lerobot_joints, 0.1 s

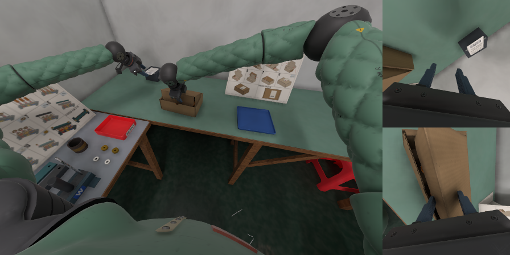R joints 104 5 -109 101 -112 77 17, 740 214 118, 53 -5 -85, 84 -9 53, 53. L joints 85 73 -84 103 75 -49 -26, 864 488 178, 67 -19 -72, 69 53 49, 48. Torso joints 589. Base. Camera 139 24 546, 65 14 -75, 22 -98 0
{"right_j1.pos": 104.4, "right_j2.pos": 5.1, "right_j3.pos": -108.8, "right_j4.pos": 101.1, "right_j5.pos": -112.0, "right_j6.pos": 77.2, "right_j7.pos": 17.3, "right_grip.pos": 49, "left_j1.pos": 84.7, "left_j2.pos": 72.5, "left_j3.pos": -83.7, "left_j4.pos": 103.5, "left_j5.pos": 74.8, "left_j6.pos": -49.0, "left_j7.pos": -25.7, "left_grip.pos": 44, "t1.pos": 588.6, "forward.pos": 0.0, "left.pos": 0.0, "turn_left.pos": 0.0}

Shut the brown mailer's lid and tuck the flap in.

{"right_j1.pos": 103.6, "right_j2.pos": 5.4, "right_j3.pos": -107.8, "right_j4.pos": 99.9, "right_j5.pos": -108.5, "right_j6.pos": 77.1, "right_j7.pos": 14.5, "right_grip.pos": 48, "left_j1.pos": 84.9, "left_j2.pos": 71.2, "left_j3.pos": -83.8, "left_j4.pos": 101.0, "left_j5.pos": 76.3, "left_j6.pos": -50.0, "left_j7.pos": -30.8, "left_grip.pos": 44, "t1.pos": 588.4, "forward.pos": 0.1, "left.pos": 0.0, "turn_left.pos": 0.0}
